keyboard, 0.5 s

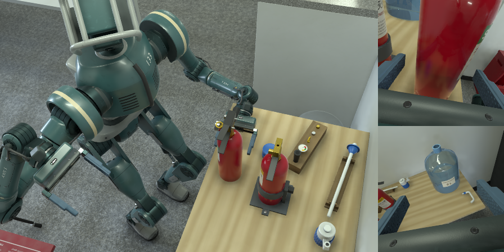R -312 835 451, 76 44 -47, -54 2 -84, 110. L 50 1196 798, -33 28 -90, -94 0 34, 110. Base. Camera 1321, -7 80 60, 100 9 0

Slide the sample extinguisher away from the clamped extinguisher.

L> a9 f7 s25
